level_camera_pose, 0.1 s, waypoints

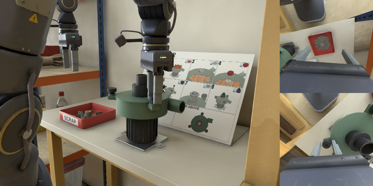R 39 142 569, 0 100 0, -26 0 96, 37. L -259 94 840, 1 100 0, -53 0 85, 110. Base. Camera 304, 0 23 97, 100 0 0
R510536392500600500474500596037 L435523460501600500447500585110 B500500500

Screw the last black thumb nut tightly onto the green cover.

R510536392500600500418500558037 L435523460500600500448500585110
